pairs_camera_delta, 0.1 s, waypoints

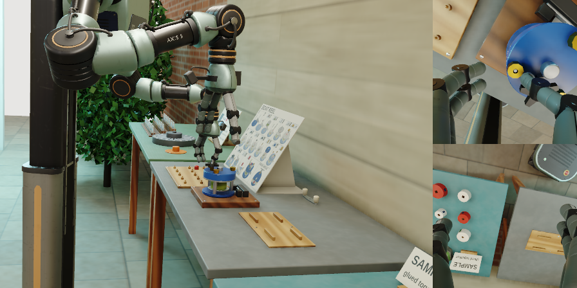R 5 -27 1120, -4 98 18, -47 -18 87, 126, tips 0 -75 146, 12 74 147, -12 74 147. L -32 56 1856, -7 98 17, 69 17 -70, 41, tips 0 28 145, 12 -31 146, -12 -31 146. Base. Camera 519, 7 -98 -18

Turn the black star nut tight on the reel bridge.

R: position x=+0 y=+0 z=+0 thumb thumb_x=+0 thumb_y=+0 thumb_z=+0 index index_x=+0 index_y=+0 index_z=+0 middle middle_x=+0 middle_y=+0 middle_z=+0 | L: position x=+13 y=+5 z=-22 rotation rx=+1.3 ry=-13.3 rz=-2.5 grip=+4 thumb thumb_x=+0 thumb_y=+4 thumb_z=+0 index index_x=+0 index_y=-1 index_z=+0 middle middle_x=+0 middle_y=+0 middle_z=+0 | base forward=+0 left=+0 turn_left=+0.0
